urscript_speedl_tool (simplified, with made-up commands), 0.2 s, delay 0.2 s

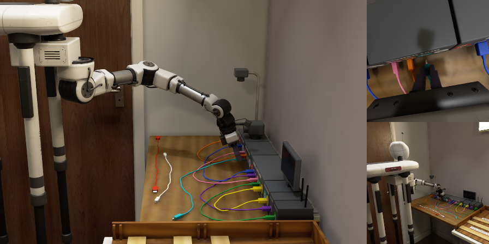R 234 678 1787, 36 93 1, 3 0 -100, 12. Base. Camera 728, 0 28 96, 100 -1 0

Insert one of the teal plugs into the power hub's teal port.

speedl(in_tool([0.025, 0.001, 0.009, 0.00, 0.00, 0.00]), a=5)
rq_move(255)
set_base([0.000, 0.000, 0.00])
